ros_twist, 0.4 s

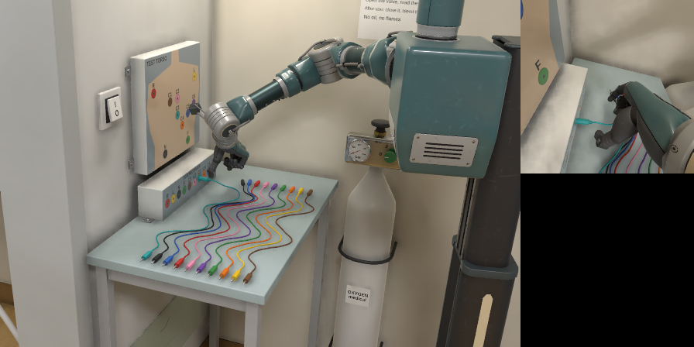R 511 -453 67, 31 -14 -94, -46 -89 -2, 45, tips 15 6 121, 14 90 124, 7 44 74, -10 40 66, -22 39 59. Base. Camera 223 1074 656, 11 -93 -36, -99 -13 4

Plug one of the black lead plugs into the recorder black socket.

twist: {linear: {x: -0.046, y: -0.057, z: 0.020}, angular: {x: 0.04, y: -0.05, z: -0.71}}
gripper: {position: 0.047}
thumb: {thumb_x: -0.001, thumb_y: -0.003, thumb_z: 0.001}
index: {index_x: 0.000, index_y: 0.000, index_z: 0.000}
middle: {middle_x: 0.000, middle_y: 0.000, middle_z: 0.000}
ring: {ring_x: 0.000, ring_y: 0.000, ring_z: 0.000}
little: {little_x: 0.000, little_y: 0.000, little_z: 0.000}
cmd_vel: {linear: {x: 0.000, y: 0.000}, angular: {z: 0.000}}
